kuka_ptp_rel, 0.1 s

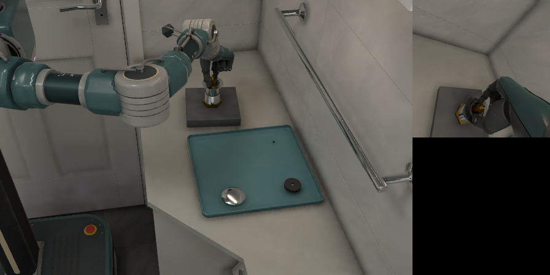R joints 96 27 -101 94 84 -47 18, 569 70 116, 0 -2 -100, 59 80 -2, 13, tips 14 27 124, 15 66 125, 7 44 65, -10 42 58, -22 41 53. Torso joints 628. Base. Camera 378 -1001 879, 12 73 -67, 99 -15 1

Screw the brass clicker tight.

PTP_REL {A1 -2.09, A2 -0.65, A3 2.87, A4 -3.46, A5 6.51, A6 -2.80, A7 -13.83}
GRIP(12.8)
